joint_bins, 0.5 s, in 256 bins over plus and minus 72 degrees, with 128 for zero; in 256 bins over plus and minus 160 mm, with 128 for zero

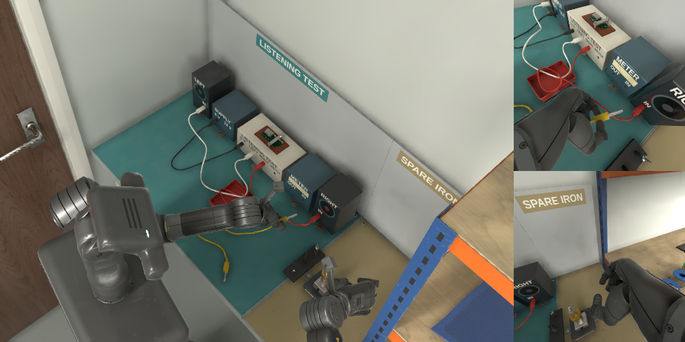R joints 46 46 -61 120 19 -69 113, 497 -118 1003, 32 56 -77, 87 -50 0, 11, tips 17 29 106, 18 65 108, 6 44 75, -10 40 66, -22 39 59. L joints 15 13 -25 104 -5 -88 122, 494 156 861, 49 -45 -74, -19 -89 41, 2, tips 18 -34 106, 18 -57 107, 7 -45 62, -10 -43 55, -22 -42 50. Torso joints 377. Base. Camera -63 -465 2311, 34 46 -82, 85 -53 5

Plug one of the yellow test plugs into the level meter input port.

128 128 128 128 128 128 128 29 128 128 128 128 128 128 128 128 128 128 128 128 128 128 128 148 127 123 98 139 117 146 0 128 128 128 129 129 128 128 128 128 128 128 128 128 128 128 129 128 128 128
